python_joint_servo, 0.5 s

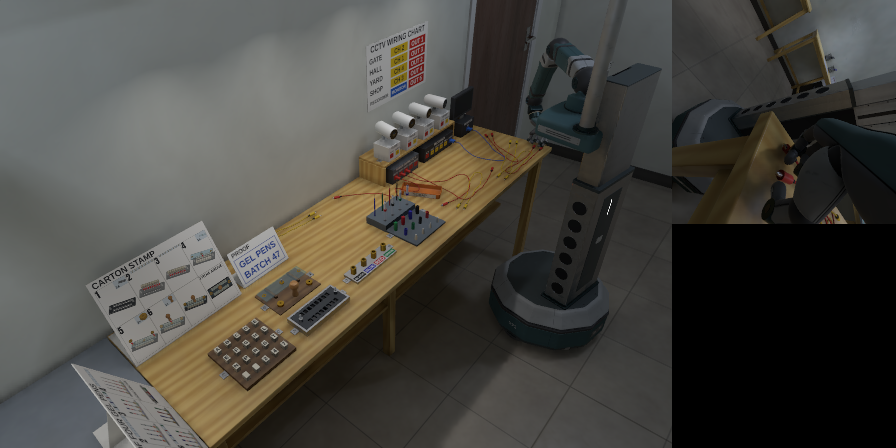R joints 37 80 77 69 140, 367 -217 5, 4 46 -89, -99 10 1, 15, tips 17 26 106, 17 69 107, 6 44 74. Torso joints 778. Base. Camera -896 1890 1243, 67 -45 -59, -59 -80 -6
arm.servo_j([0.643, 1.390, 1.340, 1.202, 2.440])
arm.gripper.move(0.015)
arm.move_thumb(0.017, 0.026, 0.106)
arm.move_index(0.017, 0.069, 0.107)
arm.move_middle(0.006, 0.044, 0.074)
torso.move(0.778)
base.move(0.000, 0.000, 0.000)

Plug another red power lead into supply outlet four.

arm.servo_j([0.611, 1.369, 1.424, 1.131, 2.436])
arm.move_index(0.017, 0.068, 0.108)
